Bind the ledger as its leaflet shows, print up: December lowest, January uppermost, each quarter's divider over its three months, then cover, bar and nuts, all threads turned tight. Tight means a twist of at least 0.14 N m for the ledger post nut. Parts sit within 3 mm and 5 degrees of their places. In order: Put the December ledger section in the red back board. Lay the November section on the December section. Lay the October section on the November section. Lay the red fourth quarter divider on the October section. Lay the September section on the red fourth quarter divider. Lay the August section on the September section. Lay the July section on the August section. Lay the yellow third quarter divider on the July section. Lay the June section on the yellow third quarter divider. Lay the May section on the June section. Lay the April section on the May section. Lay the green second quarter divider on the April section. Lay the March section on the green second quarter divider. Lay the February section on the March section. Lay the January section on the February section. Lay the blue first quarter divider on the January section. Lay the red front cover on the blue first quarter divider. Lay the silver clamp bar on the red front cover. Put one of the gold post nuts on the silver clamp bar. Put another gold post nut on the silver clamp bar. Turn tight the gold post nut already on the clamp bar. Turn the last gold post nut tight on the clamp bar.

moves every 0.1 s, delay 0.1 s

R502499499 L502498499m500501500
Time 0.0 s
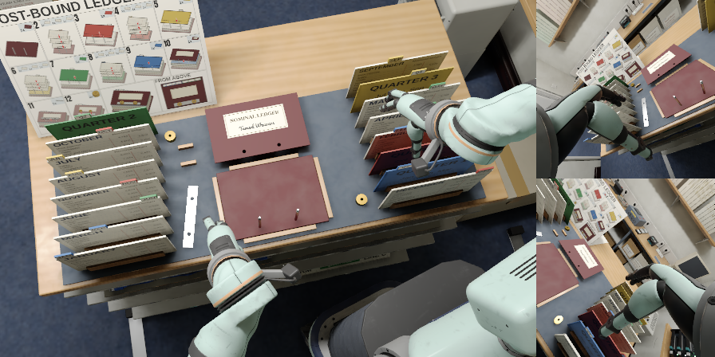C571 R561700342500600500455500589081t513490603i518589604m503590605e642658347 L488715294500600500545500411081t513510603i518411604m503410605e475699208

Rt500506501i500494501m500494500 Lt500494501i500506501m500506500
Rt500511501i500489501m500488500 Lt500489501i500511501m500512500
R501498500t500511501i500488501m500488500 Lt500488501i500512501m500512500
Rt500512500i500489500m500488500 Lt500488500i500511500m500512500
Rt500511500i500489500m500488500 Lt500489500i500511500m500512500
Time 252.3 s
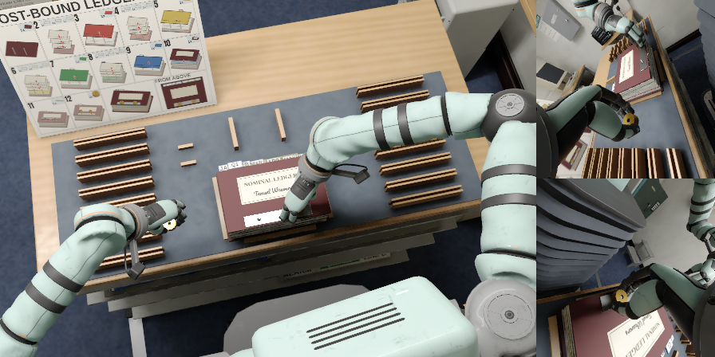C571 R520756323501600501425501434017t514525604i520555605m506555605e598678337 L457749313500600500426500433017t513477604i520448605m505446605e400711238

R501498499500531501500
R498499497499525501500e455444498
R499499495498522501500e416428488
R501497499500520500500e421445481
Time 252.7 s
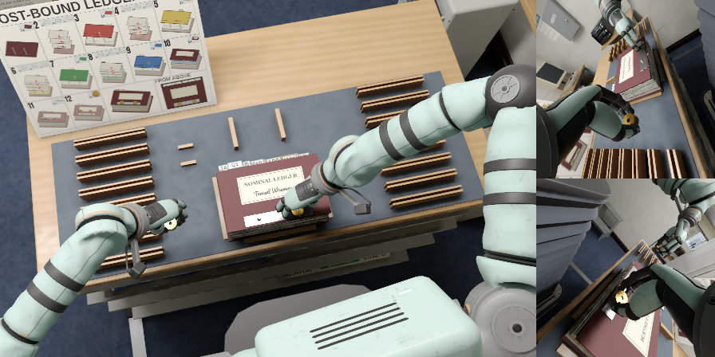C571 R520756323499600499403499477017t513523604i520553604m505553604e591658336 L458749314500600500426500433017t513477604i520448605m505446605e400711238

R501497501502512499500
hold
hold
Rt502516496m499496499
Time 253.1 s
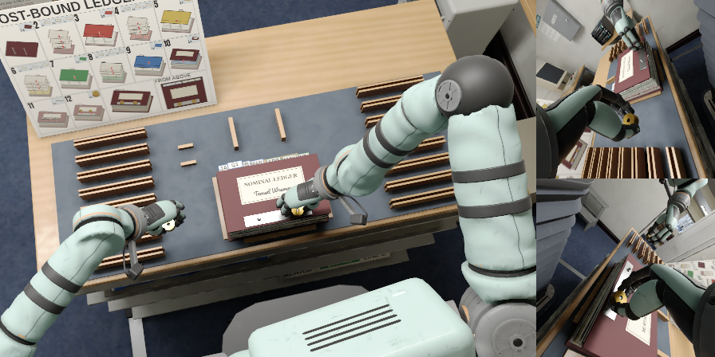C571 R520756323500600500400500491017t513524604i520554605m505553604e570644330 L457749313500600500426500433017t513477604i520448605m505446605e400711238

Rt501510498i499495499m500497499
R501498498t500501500i500498500m500499500
Rt500498500i500499500m501500500
Rt500498500i500500499m500501500e505502502
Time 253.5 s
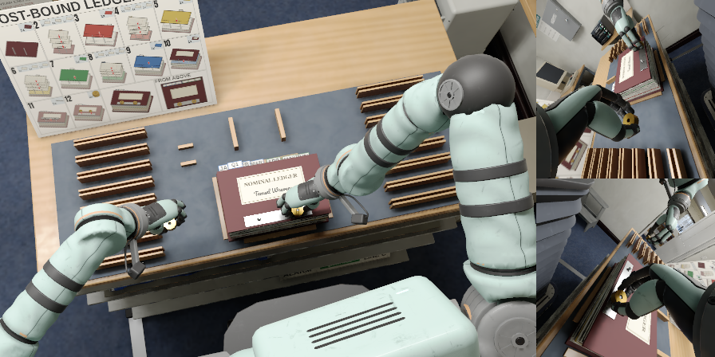C571 R520755323500600500400500491018t513523604i520556605m505553605e570644330 L457749313500600500426500433017t513477604i520448605m505446605e400711238

Rt500498499i500502499m500502499
Rt500498500i500503500m500503500
Rt500496500i500504501m500504500
Rt500497500i500502500
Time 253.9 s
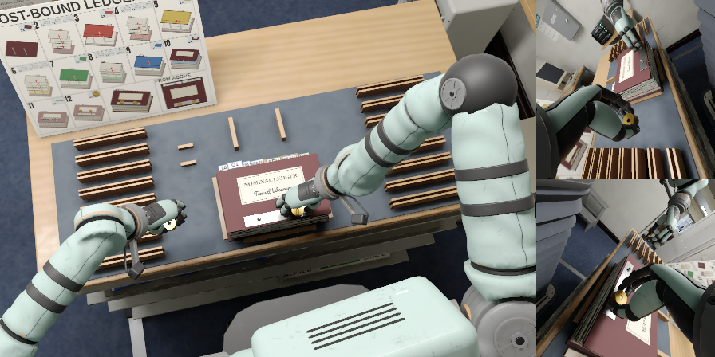C571 R520755323500600500400500491024t513521604i520558605m505556604e571644330 L457749313500600500426500433017t513477604i520448605m505446605e400711238

Rm500503500
Ri500501500
Rm500502500
R501498499m500502501
R501497498500497500500i500501500e511504503
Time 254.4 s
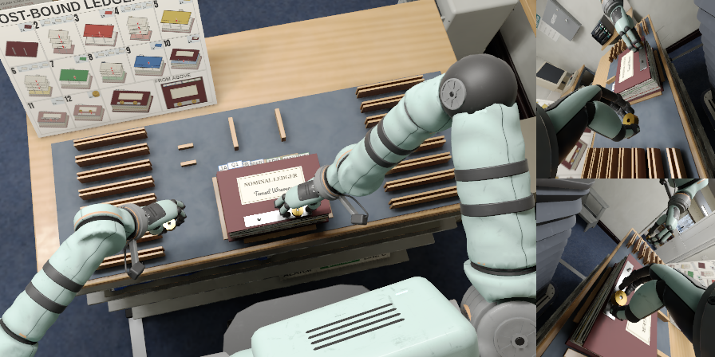C571 R520755323500600500400500491029t513518604i520560605m505560605e571644330 L457749313500600500426500433017t513477604i520448605m505446605e400711238

R500498496499488500500e541522512
R499499496499481501500e575556517
R503499503501479501500e578572511
R506499506502479500500
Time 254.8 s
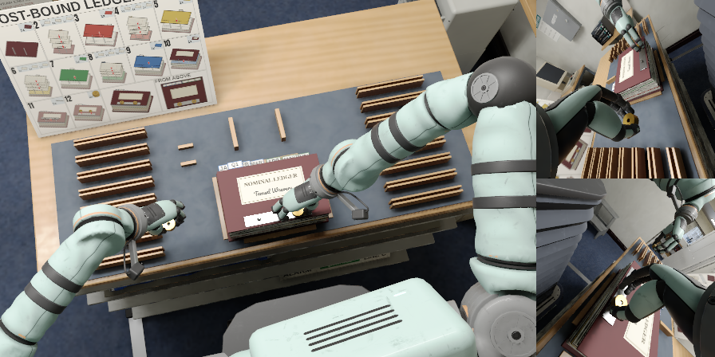C571 R519755321500600499403500474031t513517604i520561605m505561605e588656335 L457749313500600500426500433017t513477604i520448605m505446605e400711238

R503498501500472500500
R499499497500458500500
R499499497500449500500e480529504
R499499498499446500500 Lt502489497
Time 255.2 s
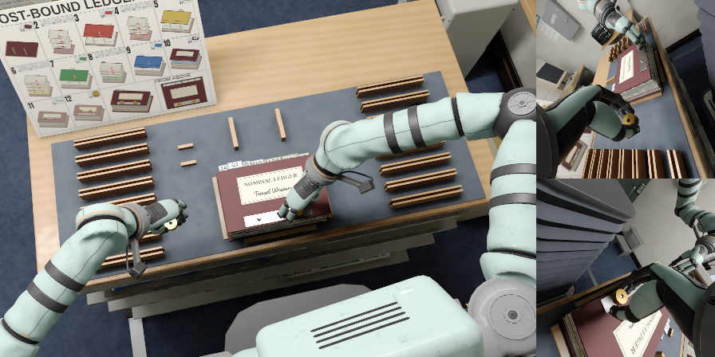C571 R521755323500600500426500433031t513518604i520561605m505561605e600677336 L458749313500600500426500433017t513477604i520448605m505446605e400711238

R499498499500446500500e458508505
R500499499501446499500
R501499499501446499500
R501499498501446499500e455496498
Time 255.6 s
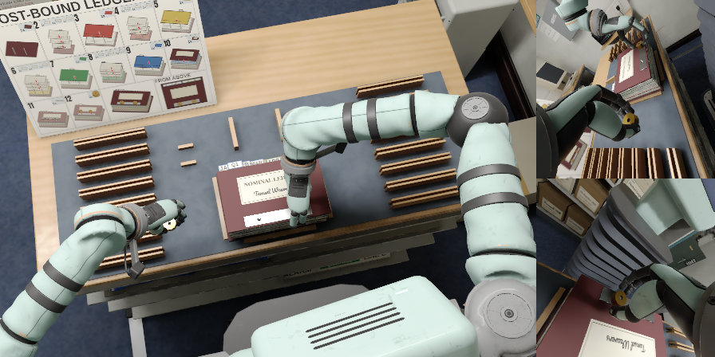C571 R520755323499600499499499400031t513518604i520561605m505561605e584683338 L457749313500600500426500433017t514476604i520448605m505447605e400711238

R501499498501446499500
R501498499502446499500 Lt500490497i499504499
R501498500502446499500
R501499500502445499500e475494494
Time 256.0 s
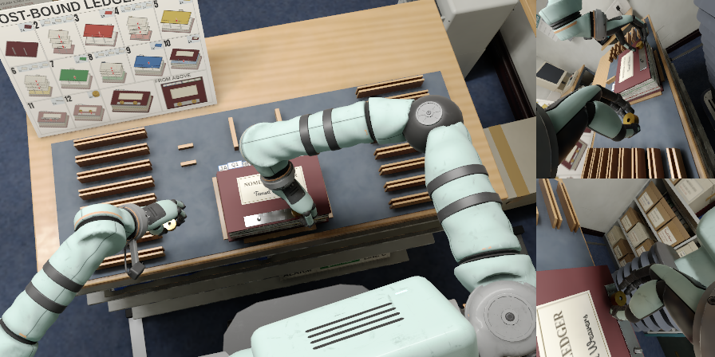C571 R520755323499600498573500432031t513518604i520561605m505561605e567682336 L457749313500600500426500433017t514476604i520448605m505447605e400711238

R502499499502446500500
R502499499502446500500
R501499499502446500500
R501499499502446500500
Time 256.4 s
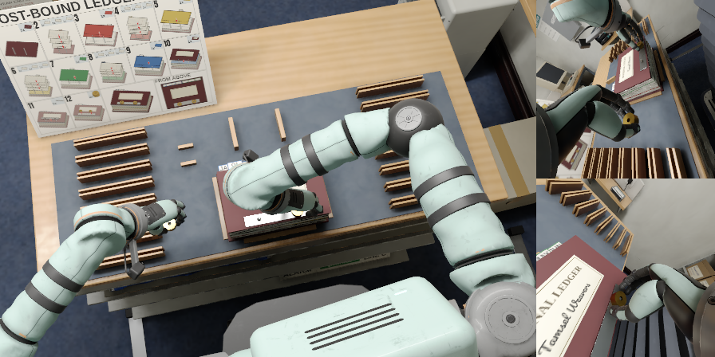C571 R520755323500600499600500509031t513518604i520561605m505561605e561682334 L457749313500600500426500433017t514476604i520448605m505447605e400711238

R502499499501446500500
R502499499501446500500 Lt499490498
R501499499501457500500
R501499499501480500500
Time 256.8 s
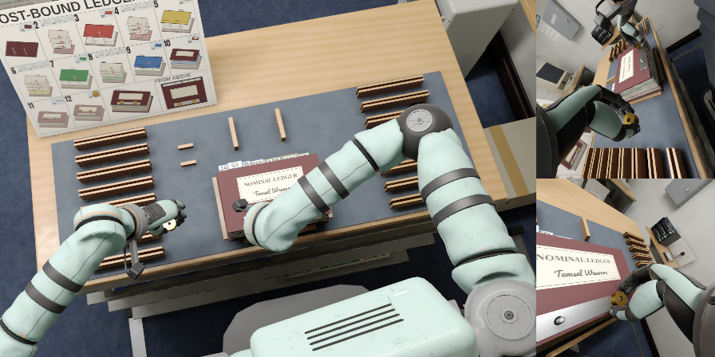C571 R520755323500600500559500581031t513518604i520561605m505561605e568689335 L457749313500600500426500433017t514476604i520448605m505447605e400711238

hold
hold
R501498499500500500500
hold
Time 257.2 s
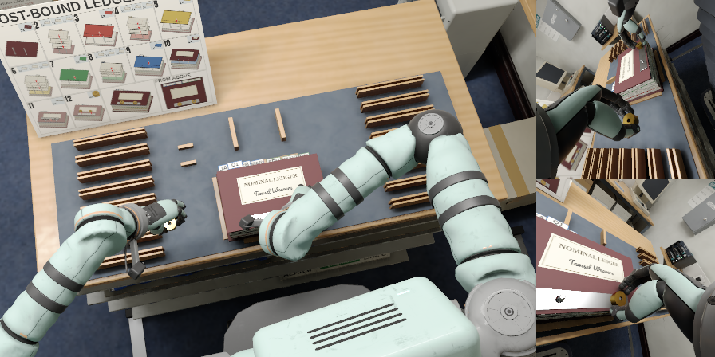C571 R520755323500600500544500590031t513518604i520561605m505561605e572692335 L457749313500600500426500433017t513477604i520448605m505446605e400711238

hold
hold
R501501499t499501501i500499501m500497500
Rt499504501i500496501m500495500
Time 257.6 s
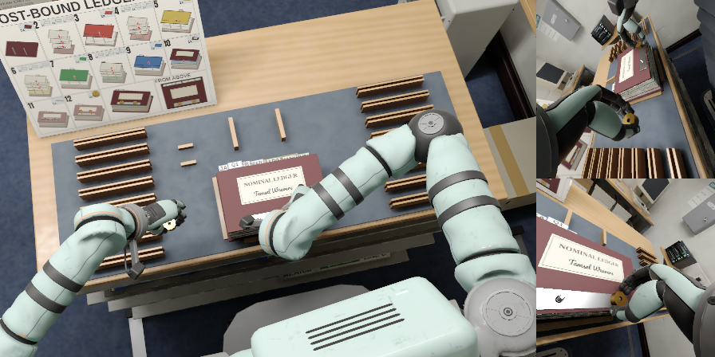C571 R520755323501600500544500590031t513518604i520561605m505561605e572692335 L457749313500600500426500433017t513477604i520448605m505446605e400711238

R501500500i500495500m500494500
Rt500506500i500493500m500494500
R501499499t500506500i500493500m500494500
Rt500501500i500494500m500494500
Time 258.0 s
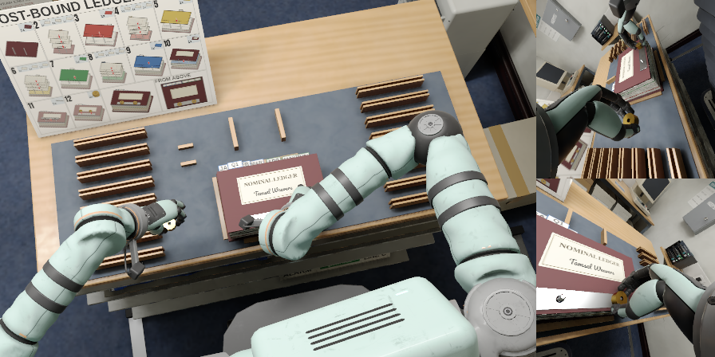C571 R520756323501600500544500590022t512521605i520556606m505555606e572693335 L457749313500600500426500433017t513477604i520448605m505446605e400711238

Rt500500499i500495499m500499499
Rt501509498i499496499m500496498
Rt501516496i498494498m499494497
R501499498500504501500t502521494i498492497m499491496
R501499499500523501500t501517495i499493497m500492497
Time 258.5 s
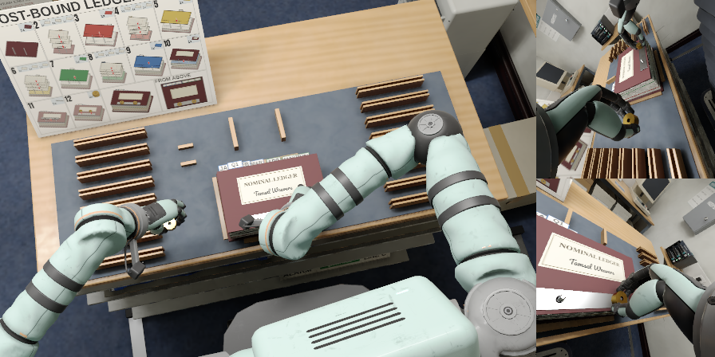C571 R520756323501600500544500590017t513523605i520552606m505553606e572693335 L457749313500600500426500433017t513477604i520448605m505446605e400711238

R502499499500543500500t501513496m500493497
R502498499500552499500t501514496i499494498e472477497
R501498499500554500500t502516495i498493498m499492497
R501498499500554500500t502518495m499491497
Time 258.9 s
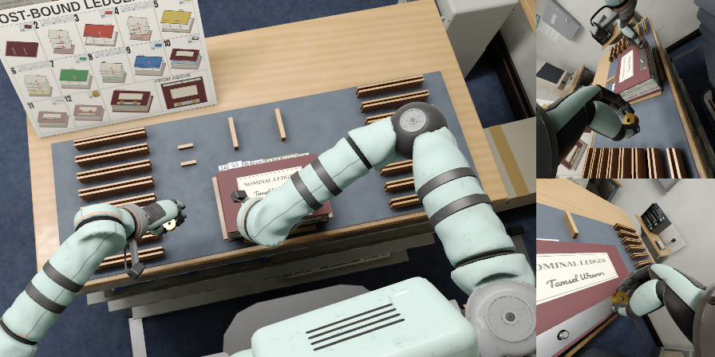C571 R520756323500600500585499553017t512523605i521552605m506553605e562684334 L457749313500600500426500433017t513477604i520448605m505446605e400711238

R502498499500554500500i498491497m500490496
R501498499500553501500
R501498499500552501500
R501498500500553500500
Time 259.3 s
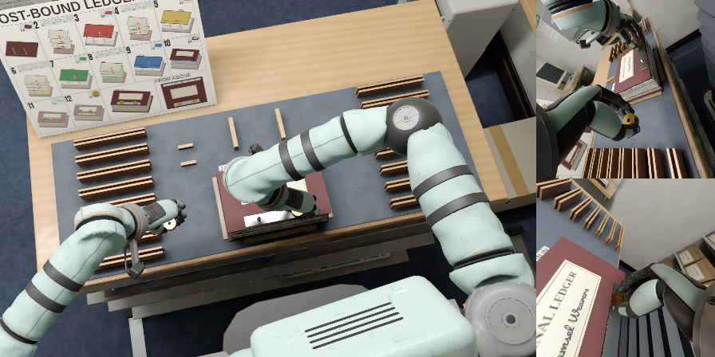C571 R520756323500600500596500472016t512524605i520552605m506554606e561680334 L457749313500600500426500433017t513477604i520448605m505446605e400711238

R501499500500553500500
R501498499500553501500
R501498500500553501500
R501499500500553501500
